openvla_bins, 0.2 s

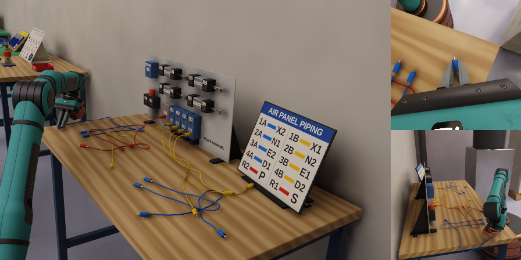R -625 -25 1812, -24 94 -23, -94 -16 31, 13. Base. Camera 617, 5 -95 -32

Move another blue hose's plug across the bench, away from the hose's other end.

128 129 128 127 128 130 24 128 128 128
